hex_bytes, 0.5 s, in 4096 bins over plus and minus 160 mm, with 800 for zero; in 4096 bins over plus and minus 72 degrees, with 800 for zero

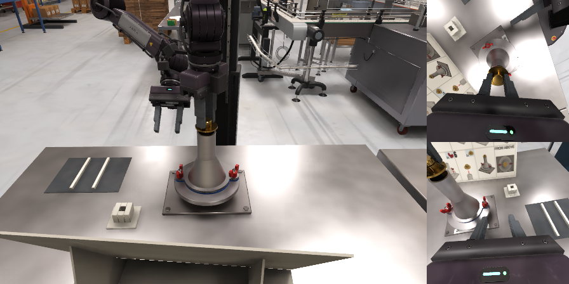R -128 378 659, -5 64 -76, -100 0 7, 47. L -16 295 553, 0 100 0, 59 0 81, 25. Base. Camera 1296, 0 54 84, 100 0 0

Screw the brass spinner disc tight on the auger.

800800800800800800929800800800800800800A26800800800
